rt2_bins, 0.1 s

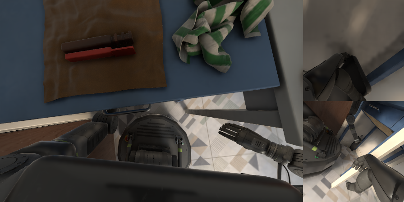R 200 -355 438, 8 19 -98, 38 90 21, 50, tips 15 14 124, 21 79 125, 4 79 125, -13 79 122, -27 82 110. L 592 418 302, 87 44 -21, 45 -89 -1, 96, tips 16 26 116, 21 -117 117, 5 -116 120, -12 -115 118, -29 -110 98. Base. Head 5 55. Camera 303 5 969, 7 5 -100, 7 -100 -5

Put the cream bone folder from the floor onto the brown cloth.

0 128 128 128 128 128 128 122 128 128 128 128 128 128 128 128 128 128 128 128 128 128 128 126 127 128 128 128 128 0 128 128 128 128 128 128 128 128 128 128 128 128 128 128 128 128 128 128 128 128
